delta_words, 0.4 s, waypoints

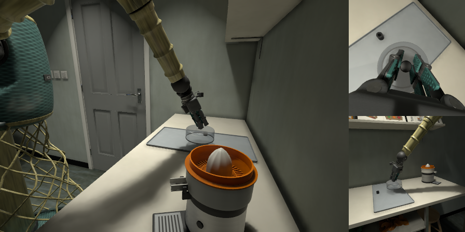R 142 241 755, 49 86 14, 26 1 -96, 26. Base. Camera 1233, 1 26 96, 100 -2 0

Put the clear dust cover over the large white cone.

R left 9 up 86 near 117 cw 8 close 16 B500500500
